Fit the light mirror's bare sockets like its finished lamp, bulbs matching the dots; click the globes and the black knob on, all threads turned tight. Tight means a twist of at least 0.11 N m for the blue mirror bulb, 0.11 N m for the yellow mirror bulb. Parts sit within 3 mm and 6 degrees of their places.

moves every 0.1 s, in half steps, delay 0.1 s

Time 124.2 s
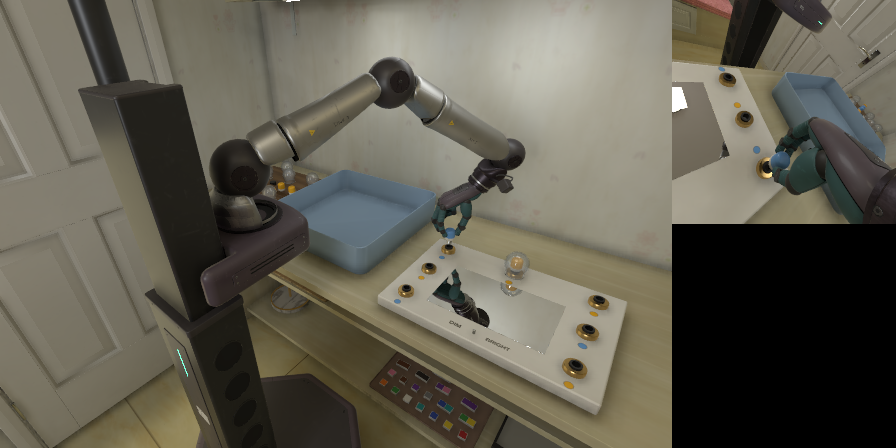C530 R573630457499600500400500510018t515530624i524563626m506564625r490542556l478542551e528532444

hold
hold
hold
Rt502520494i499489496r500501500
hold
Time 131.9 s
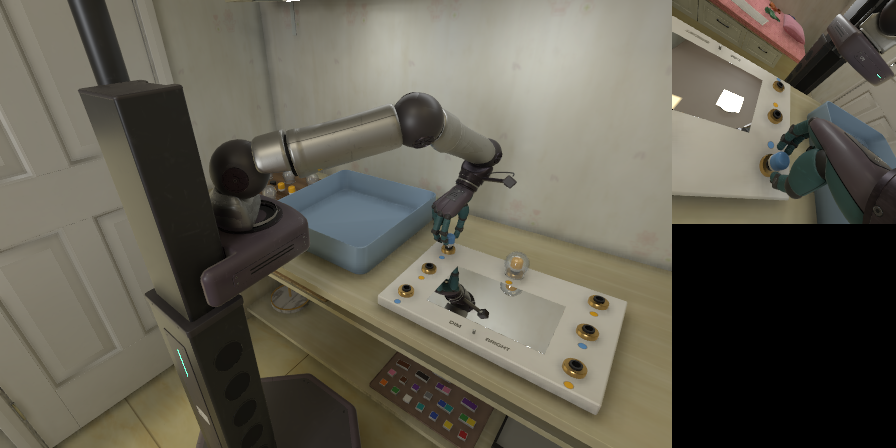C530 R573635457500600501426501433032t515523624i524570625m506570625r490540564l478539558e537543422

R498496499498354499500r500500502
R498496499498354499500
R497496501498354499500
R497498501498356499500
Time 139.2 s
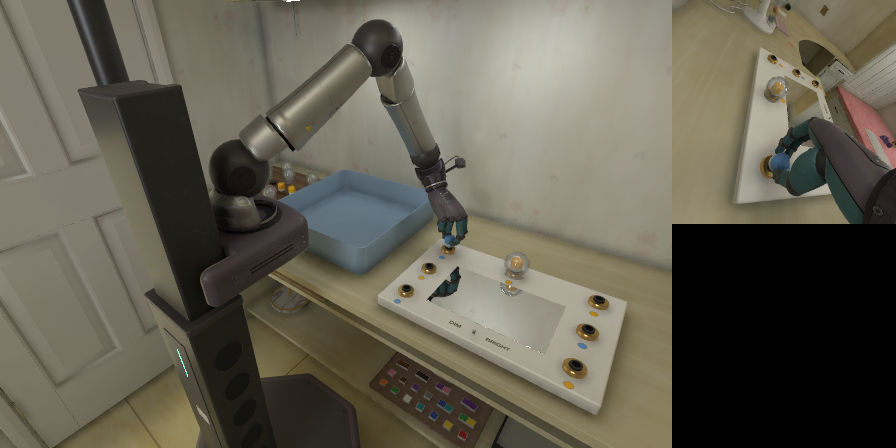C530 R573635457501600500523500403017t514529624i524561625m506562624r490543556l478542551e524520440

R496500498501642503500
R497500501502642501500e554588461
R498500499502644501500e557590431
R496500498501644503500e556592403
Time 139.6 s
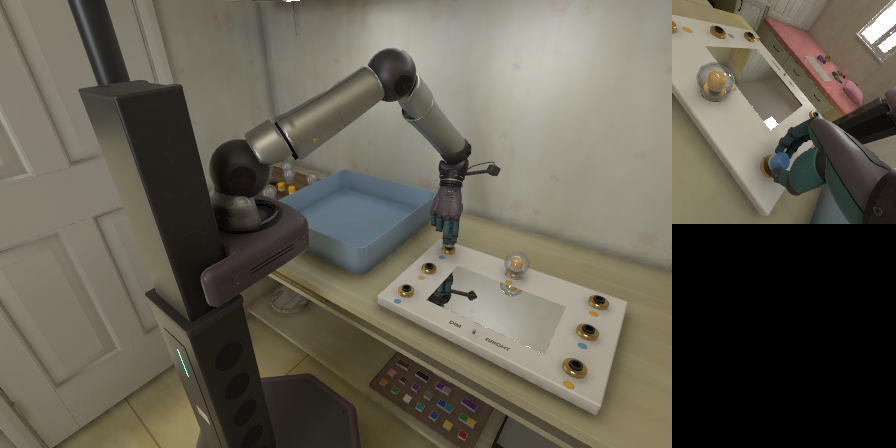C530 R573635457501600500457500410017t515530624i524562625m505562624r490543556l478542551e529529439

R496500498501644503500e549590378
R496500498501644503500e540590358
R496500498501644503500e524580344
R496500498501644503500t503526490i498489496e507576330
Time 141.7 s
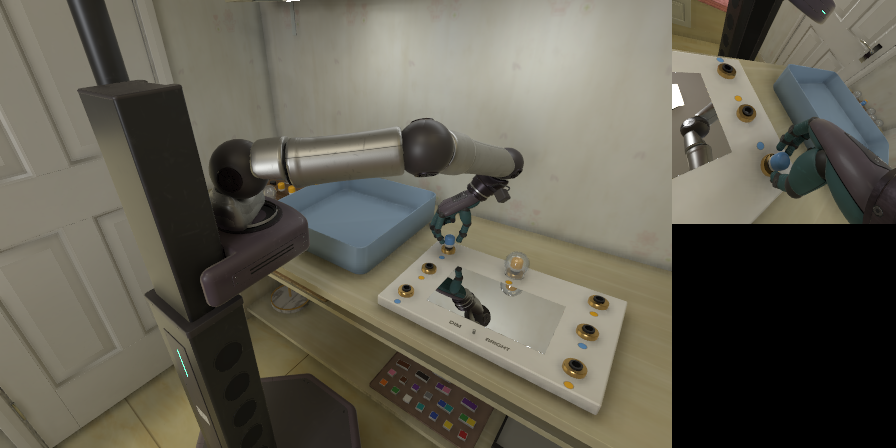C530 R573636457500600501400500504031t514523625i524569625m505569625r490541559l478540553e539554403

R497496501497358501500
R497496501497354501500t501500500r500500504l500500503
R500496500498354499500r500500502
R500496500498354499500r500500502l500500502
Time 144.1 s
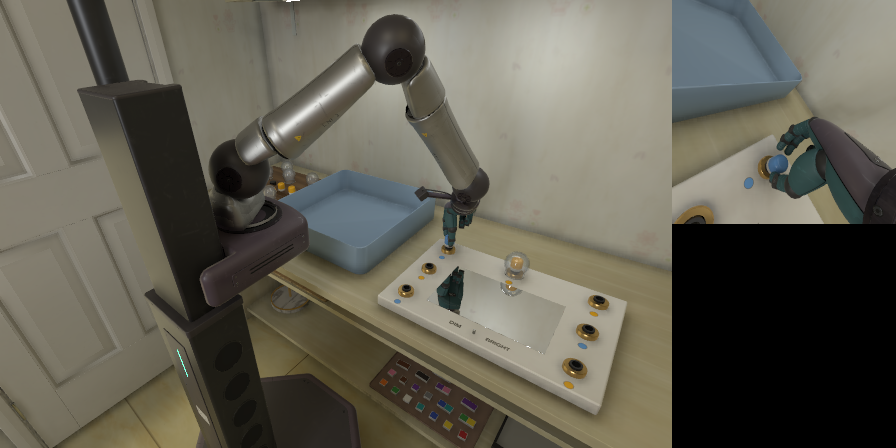C530 R573635458501600501498499600033t515522625i524570625m506570625r490541566l479539560e526516406

R497498494497356501500e545576559
R497498496499356502500
R497498496499356502500
R498498499499356502500
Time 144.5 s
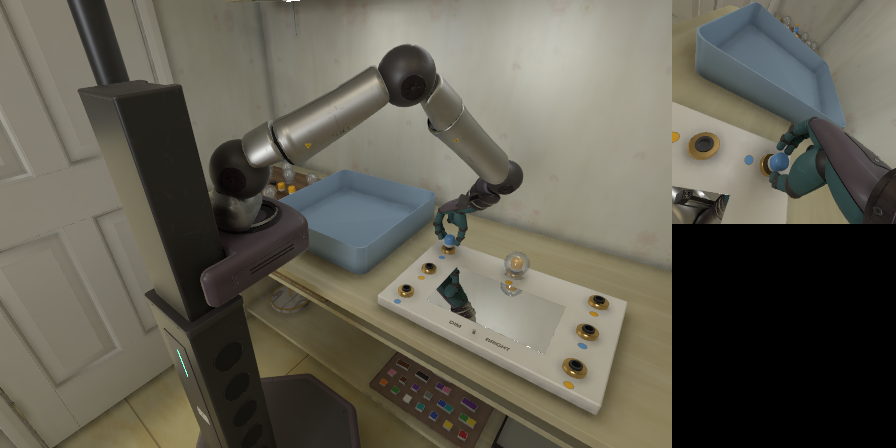C530 R573635457501600501434500575032t515523625i524570625m506570625r490541566l479539560e531525413

R499498502499356502500
R499500502499356502500
R498498504499368502500
R498498504499388502500
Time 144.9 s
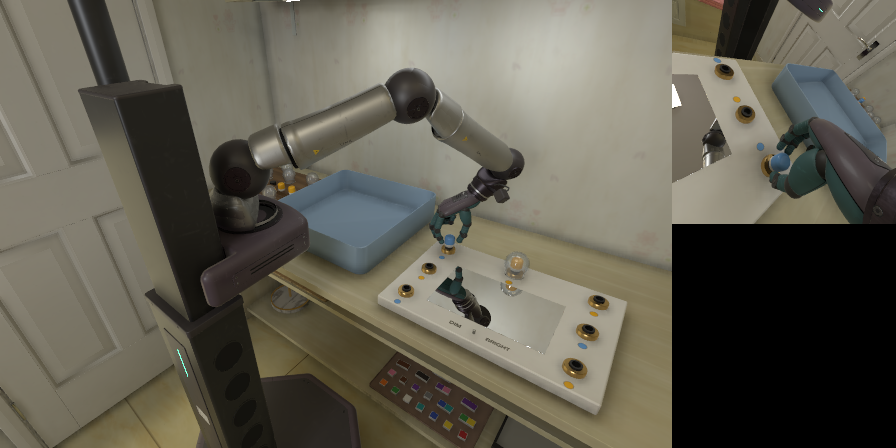C530 R573635457500600501400500506032t515523625i524570625m506570625r490541566l479539560e534535425

R498498504499410502500e501518523
R496500503500422500500e516532470
R499500502500434500500e523548437
R502498501501456498500e519542444
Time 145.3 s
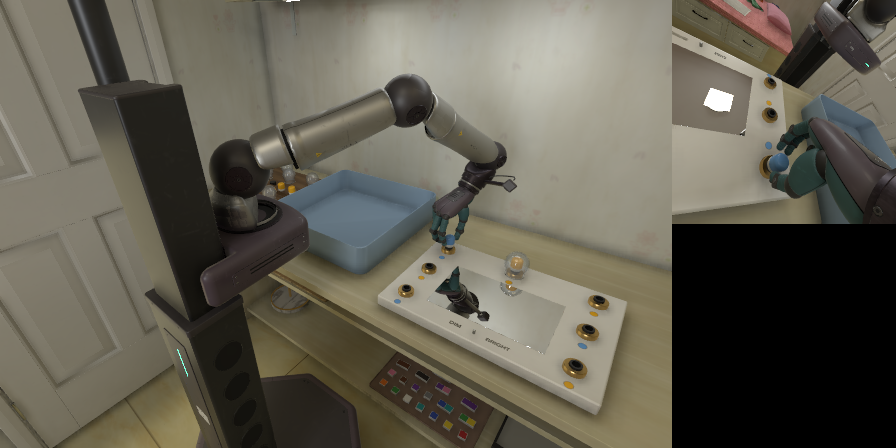C530 R572636457499600500411499455032t515523625i524570625m506570625r490541566l479539560e535539430

hold
hold
hold
hold
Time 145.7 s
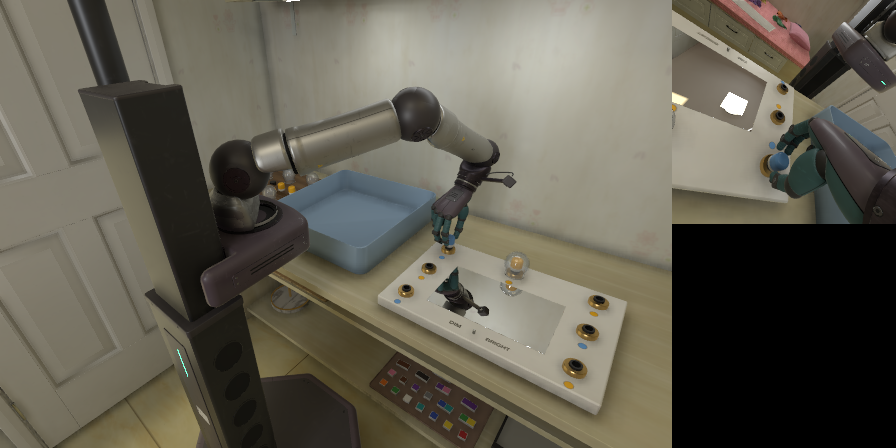C530 R573635457499600500418500443032t515523625i524570625m506570625r490541566l479539560e537543423

hold
Rt500506500i500496500m500496500
R496500498
R496500498500502500500t500505500i500496500m500496500
Ri500496500m500496500
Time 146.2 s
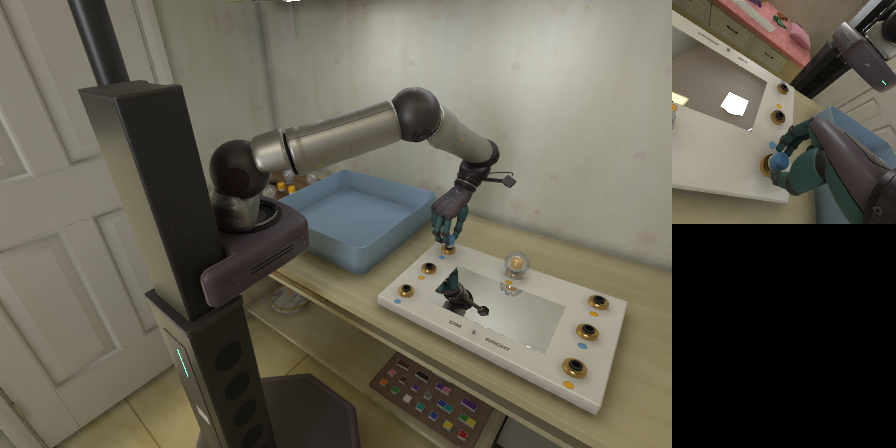C530 R573636457499600500418500443025t515527625i524566625m506567625r490541566l479539560e537544423

R498498499500504500500t500500499i500496500m500496500
R498498499500510500500t500501499i500499500m500498500
R498498499500528500500t500512497i499497499m500497499r500500499l500500499
R498498499500550500500t502522494i498493498m500493497r500500497l500500497
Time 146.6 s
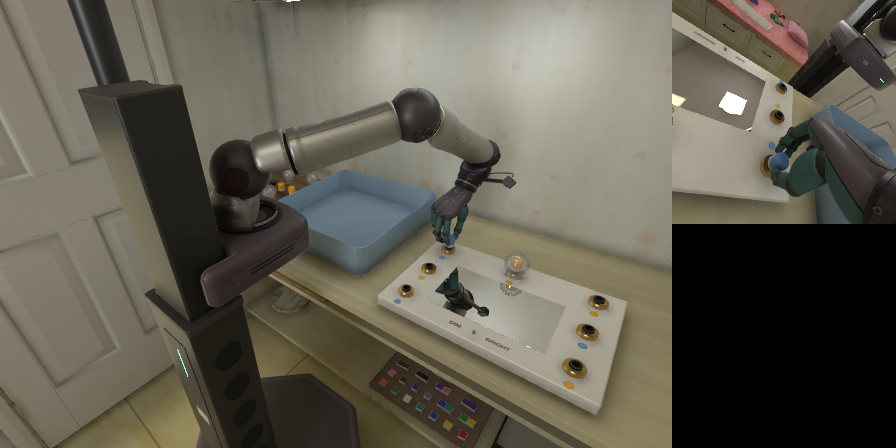C530 R573636457499600500415500448021t515528624i524563625m506563625r490541566l479539559e537544422

R496500498500582500500t503528490i498489496m499490495
R496500498500610500500t503526491m499489495r500500497l501500497
R496498500500628500500t504526491i498488496r500500497e500498413
R496498500500638500500l501501498
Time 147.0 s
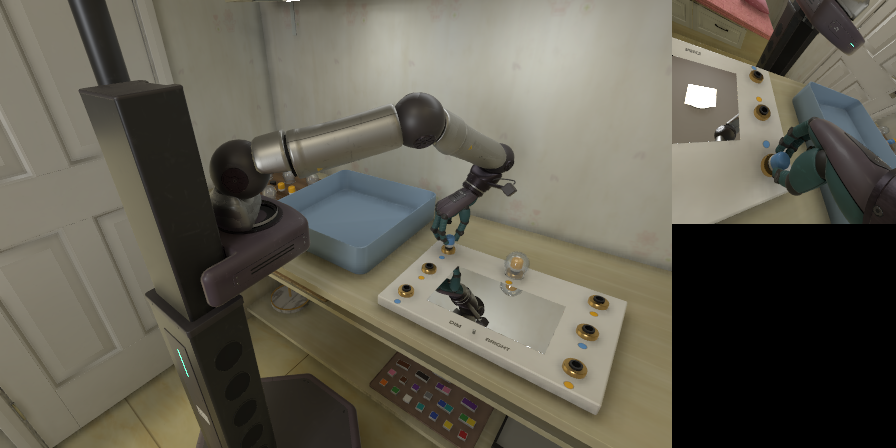C530 R573636457500600500401500488018t514530624i524562625m506563624r490541562l479539556e538545418

R496498500500640500500r500500497l500500498
R495498502502642501500l500500498
R496498503502644501500r500501497l500500498
R496498503502644501500
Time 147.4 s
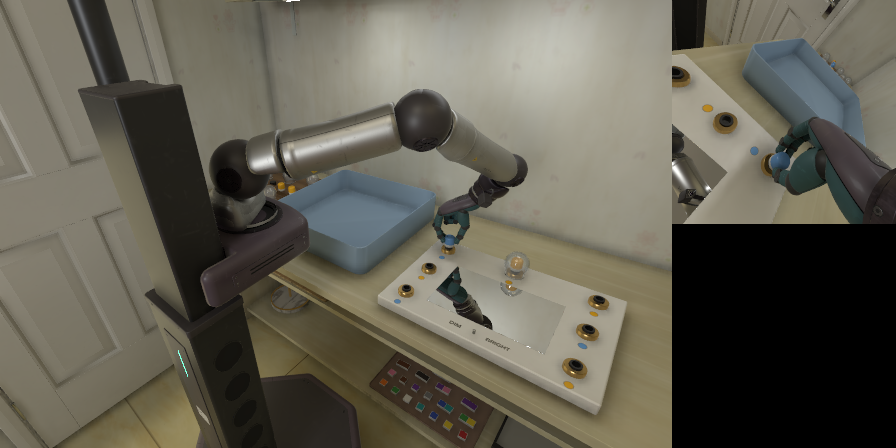C530 R573636457501600499420501560018t514530624i523562625m506563624r490541559l479540553e536541401

R496498503502644501500
R496498503502642501500r499501498l500501499
R496498503502642501500
R496498503503642499500
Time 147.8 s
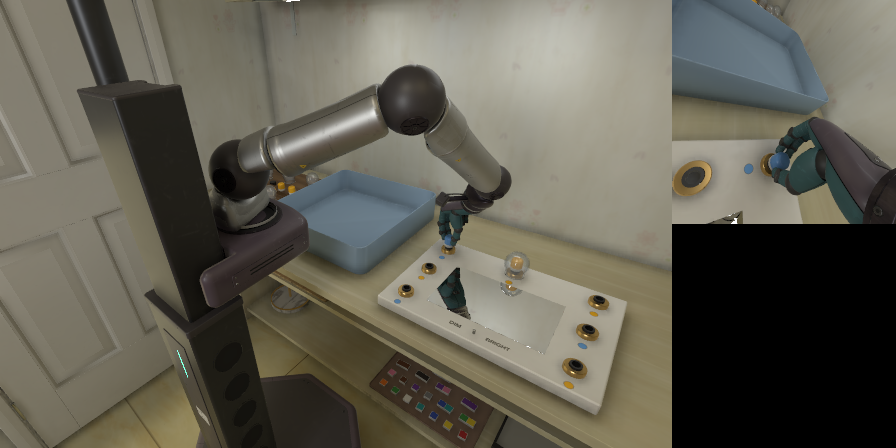C530 R573636457500600499494501600018t515529624i523562625m506562624r490542556l478541552e527527387

R499498502503644499500t504527490r500501499l500501499
R499498502501644498500
R499498502501642498500
R499498502499642497500e478430648
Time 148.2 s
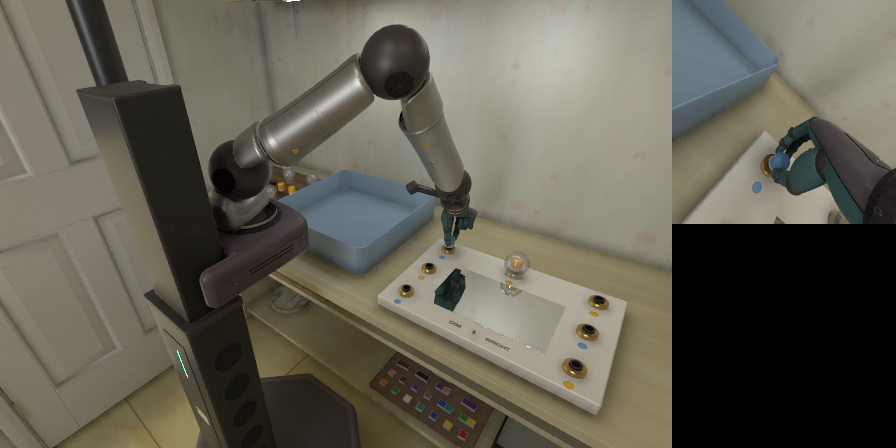C530 R573636457499600500566501575018t514529624i523561625m505562624r490543556l478542551e522514395

R500498500499640497500
R500498500498638499500
R501498498498636499500e475478662
R501496498497632496500
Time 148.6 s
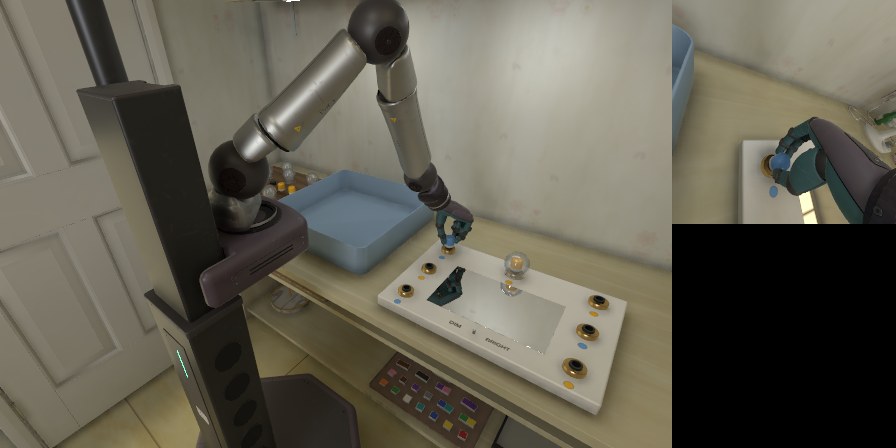C530 R573636457499600501598501518017t513529624i523561625m505562624r490543556l478542551e519507414

R501498498496634498500
R499498497498636499500
R498498499497640501500
R496498498499640502500t507528489m500491496
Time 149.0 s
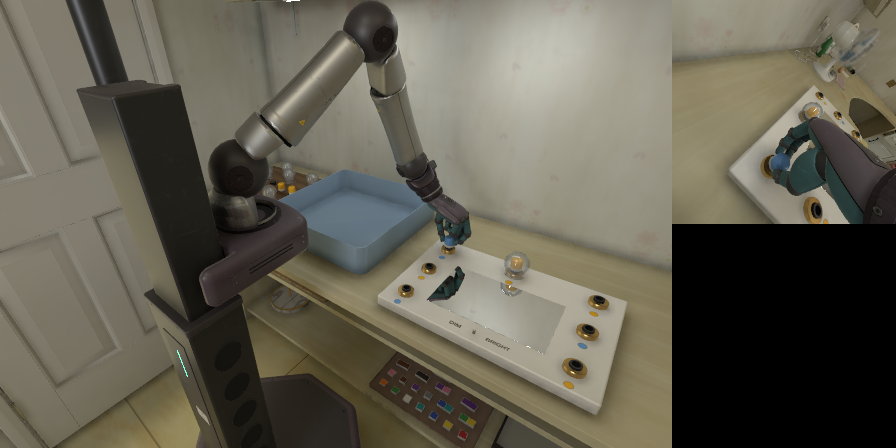C530 R574636457501600501585500447018t513529624i523561624m505562624r490543556l478542551e518508432

R496498498499642502500
R496498498499642502500
R496498498499638502500
R496498498499630502500
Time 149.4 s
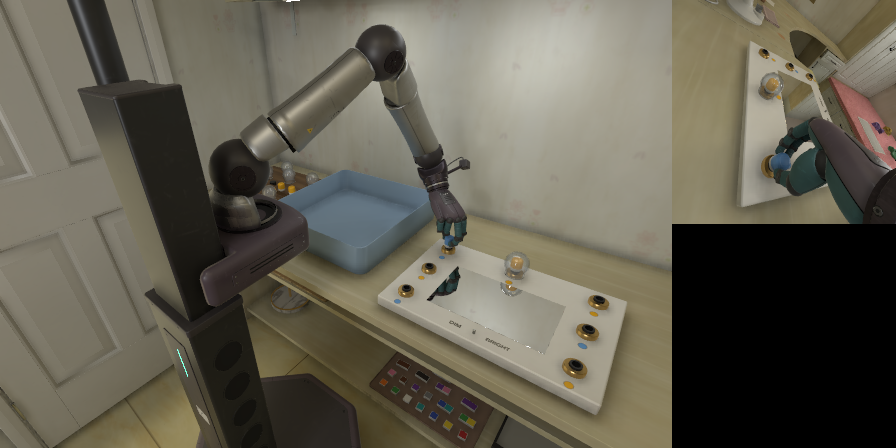C530 R574636457501600500524500403017t511530624i523561625m506563624r490543556l478542551e523518439

R495498497501620503500t511527490m500489495
R495498497501612503500
R496498500501600503500e534562475
R498498499499588502500t516526491e533558461
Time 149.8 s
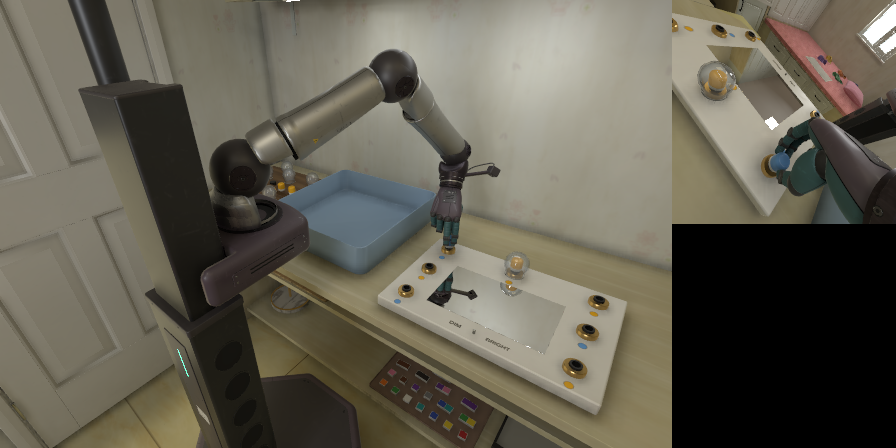C530 R573636457500600500460500408016t508531623i524561625m506562624r490543556l478542551e528528439

R499498497500564500500
R502498496500540500500t518523491i497488495m499492497
Rt519522492i497488496
Rm500496499
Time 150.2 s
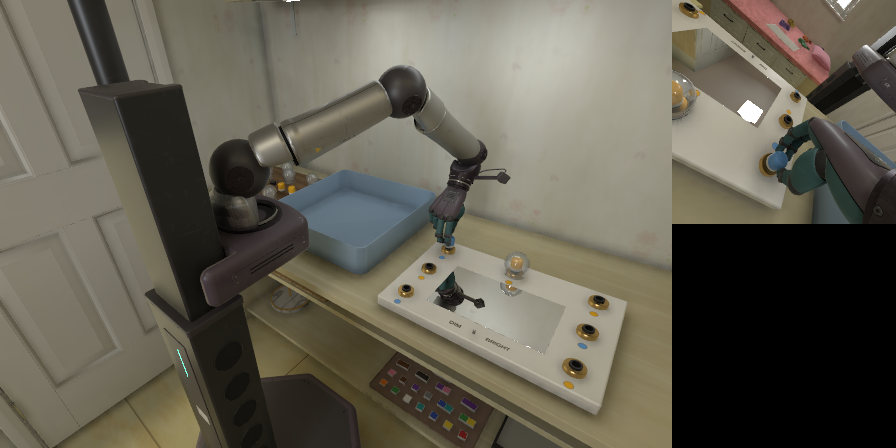C530 R572636458500600500432500426013t509533623i524563625m506559623r490543556l478542551e532535435

Rt517521493m500498500
Rt517519493m500499500
Rt513517495i498488496
Rt507508498i499494498m500499499
R505498491501500498500t500499500i500501500m500501500
Rt501498500i500503500m500503500
